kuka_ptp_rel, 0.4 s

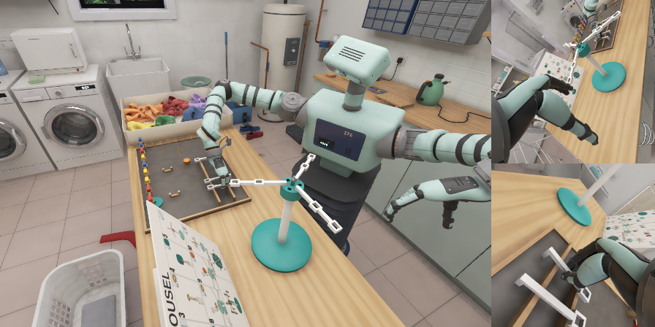R joints 78 88 -75 110 131 -52 -24, 482 -257 41, 0 0 -100, 42 91 0, 3, tips 14 29 104, 17 45 105, 4 44 105. L joints -55 134 91 74 164 -97 -9, 503 294 309, 1 1 -100, -47 88 0, 81, tips 13 10 103, 18 -89 104, 3 -90 105. Torso joints 200. Base. Camera 935 231 647, -61 -51 -60, -66 75 2

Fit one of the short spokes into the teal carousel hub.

R: PTP_REL {A1 5.10, A2 2.59, A3 3.03, A4 0.33, A5 5.27, A6 -7.43, A7 4.71}
R: GRIP(0.0)
